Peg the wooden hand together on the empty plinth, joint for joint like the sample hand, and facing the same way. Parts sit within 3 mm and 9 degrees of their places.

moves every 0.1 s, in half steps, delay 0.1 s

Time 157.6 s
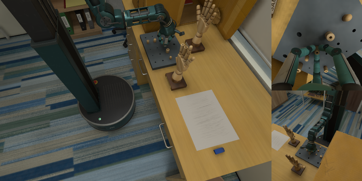C560 R539678437500600500409500459013t500487653i512507654m486508653e458614418

Rt500509494i487493491m512493492
R500496500t500511494i486492491m514492492
R500480500
R501464499m512493493
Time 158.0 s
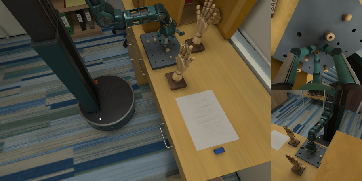C560 R539677437500600500409500459010t500487652i511506652m487508652e458614418

R501454496
R501448490
R503432476500504500500
R508416459500508500500
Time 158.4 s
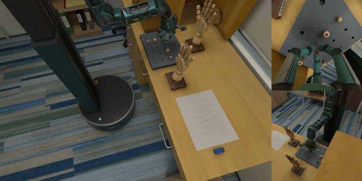C560 R539667435500600500409500459010t500487652i511506652m487508652e458614418

R510408444500512500500
R511408434497514500500
R514410429497514500500
R515412424497516500500
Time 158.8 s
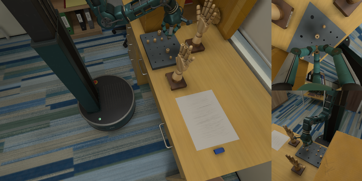C560 R541649423501600499406501467010t500488652i511506652m487508652e461613416

R515416422497516500500
R514418420497516500500
R513420417497514500500
R515422413497516500500
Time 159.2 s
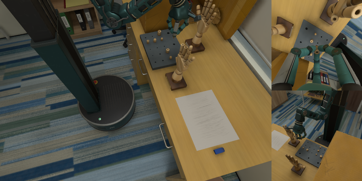C560 R544631407501600498402501478010t500488652i511506652m487508652e470610412

R516426412497516500500
R516430412497514500500
R516438412497512500500
R515448413499510499500
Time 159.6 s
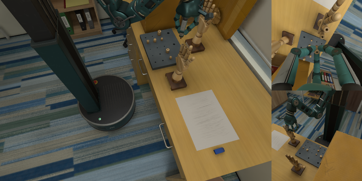C560 R547616389501600497401501488010t500488652i511506652m487508652e481604403

R511472432
R507496454
R503506479499500501500
hold
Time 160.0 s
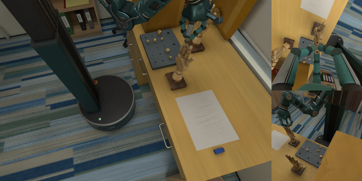C560 R549612376502600497400501492010t500488652i511506652m487508652e486599395

hold
hold
R501506501494500500500
R503512500489500500500
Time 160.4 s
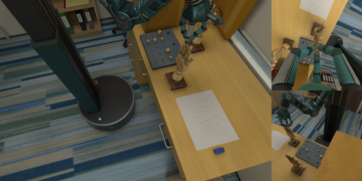C560 R550612376501600496400501492010t500488652i511506652m487508652e486599395

R503516500490500502500
R501516501
R501514501
R500514500
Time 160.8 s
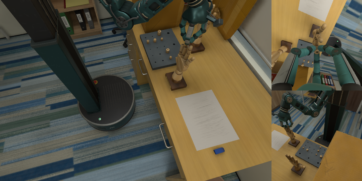C560 R550615376500600491400499492010t500488652i511506652m487508652e485600397

R500514497
R499512499
R500508500
hold
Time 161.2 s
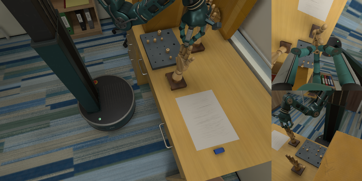C560 R550618376500600491400499492010t500488652i511506652m487508652e484601398

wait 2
R500500500t500504498i493497497m507496497
R500498500t500499500i499500500m501500500
Ri501500500m499500500
Rt500499500i501501500m499501500
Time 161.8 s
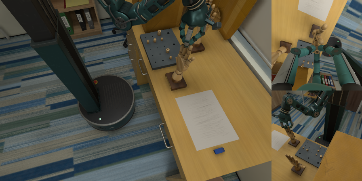C560 R550617376500600491400500492012t500487652i512507653m486508652e484601398

Rt500498499i502501499m498501499
R500498500t500497500m498501500
R500492500t500491500i508504500m493504500
R500484503
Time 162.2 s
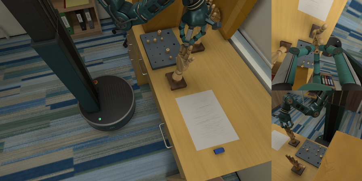C560 R550617376500600491400500492017t500484652i514508652m484509652e484601398

R493472513m496502500
R486466528
R473488554500494500500
R458520578501488501500t500499501
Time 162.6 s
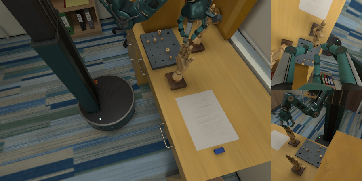C560 R548612380501600491400500491031t500477652i520512653m479512652e486601398

R449544591503482503500
R449552591503476503500
R453558587504472501500
R453564584504472501500
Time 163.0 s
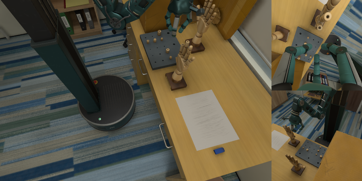C560 R538621398501600492403499477031t500476653i521512653m479512652e476608407

R454566583506474503500
R454566583506474503500
R455568581504472501500
R455570578504472501500
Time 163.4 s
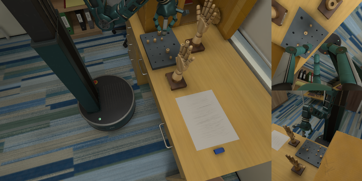C560 R529634415501600495409499459031t500476653i521512653m479512652e460614413

R457574577504472501500
R459576574504472501500
R459580571504474501500
R460582567504474501500
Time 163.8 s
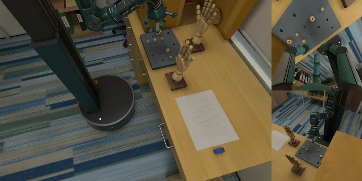C560 R520650431501600497419499441031t500476653i521512653m479512652e446616415

R466586561504478501500
R472584551504484501500
R482570532503492500500
R491552516
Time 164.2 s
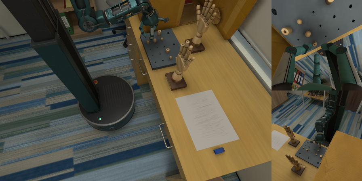C560 R513667443499600499428499430031t500476653i521512653m479512652e438616414

R497528506
hold
hold
hold
R500516500t500506500i495497500m503498501
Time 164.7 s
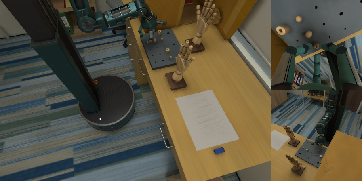C560 R512672444500600500428500430031t500476653i521512653m479512652e436616414

R499532501
R499536501t500506500m504498501
R500528500500498500500t500506500i495497500m505497500
R500516500t500506500i495497500m505497500
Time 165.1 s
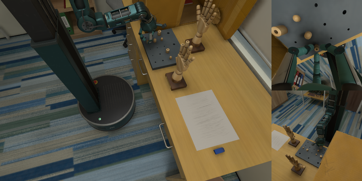C560 R512677444500600500428500430022t500482653i516509653m482511653e436616414

Rt500506500i495497500m506497500
Rt500506499i495497499m506497499
R500500500t500503498i497498498m503498498
Rt500506496i491495495m508495495
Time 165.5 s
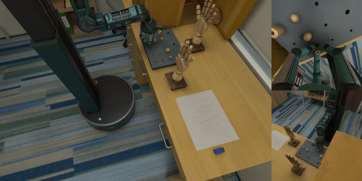C560 R512679444500600500429500430013t500487654i513507653m486508654e436616414

Rt500508495i489493493m511494493
R500496500t500508496
R500480500m510494495
R500464500
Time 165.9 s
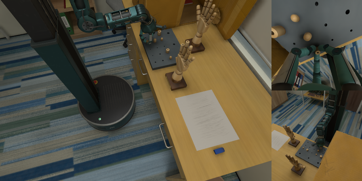C560 R512679444500600500429500430011t500488652i512507652m487508652e436616414

R503456497
R505452491500502500500
R513438480500508500500
R520424467499514499500
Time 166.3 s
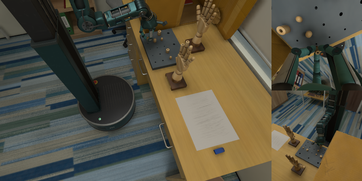C560 R513671443500600500429500430011t500488652i512507652m487508653e436616414

R529418453497522497500
R534418445494528497500t500509496i488493493m512493493
R537420439494530497500t500510495i486492492m514492492
R538422435493532496500
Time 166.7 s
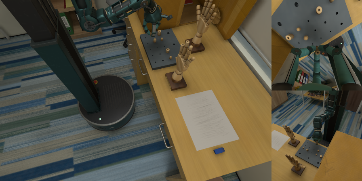C560 R518654435502600498419501441011t500488652i512507652m487508652e441616415

R540426433493532496500m514492492
R542428433493532496500
R542432430494530497500
R544432429494530497500t500508496i488493493m512494493
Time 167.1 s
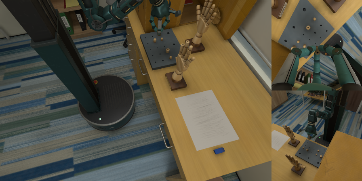C560 R526639421504600493408501461010t500489652i512507652m487508652e451615415

R544434426493530496500t500507497i489494494m511494494
R545438424493532496500t500506497m510495495
R545442424493532496500m510495495
R546444423493530496500m510495495
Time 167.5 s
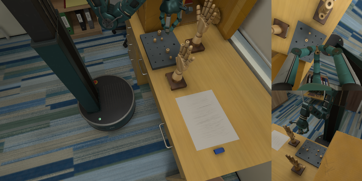C560 R536625405505599489402503482011t500488652i512507652m487508652e466612412

R546452423494524497500
R544464426497516497500
R532484442499510499500
R520502461
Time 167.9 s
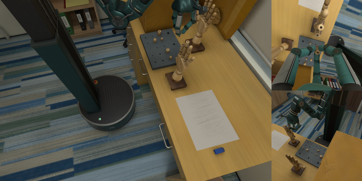C560 R545615390504599485400504499011t500488652i512507652m487508652e479606407

R509506484t500507497m511495495
R504502496
hold
hold
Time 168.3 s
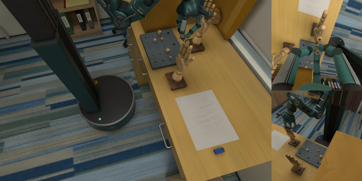C560 R548615384504599485400504501011t500488652i512507652m487508652e481605405

R503510497500500508500m511495494
R505518494501502517500m511495494
R505522494501502514500m511495494
R503522497m511495495
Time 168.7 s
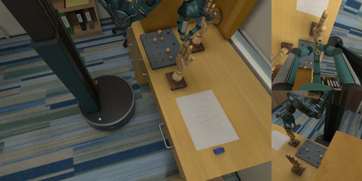C560 R548617384498599485400499501011t500488652i512507652m487508652e483603404

R500518497m511495495
R499514499500500500500m511495495
R500512497m512495495
R501512499m512495495
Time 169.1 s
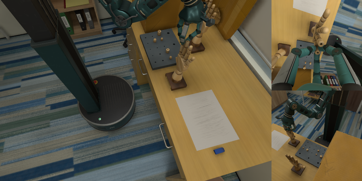C560 R548621383496599485400496502011t500488652i512507652m487508652e482604404

R501508499m512495494
Rm512495494
Ri488494494m511495494
Rt500508496i487493493m513495493
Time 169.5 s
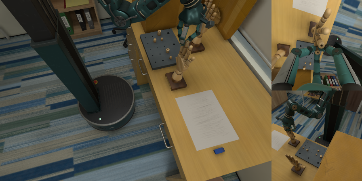C560 R548623383496599485400496502011t500488652i512507652m487507653e482604404

R500502500t500507497i490494495m510496495
Rt500502499i496498498m504498498
R500500500t500499500i501500500m499500500
Rt500498500i501501500m499501500
Rt500498500i502501500m498501500
R500500500t500498500i502501500m498501500
R500498500t500494500i505503500m495503500
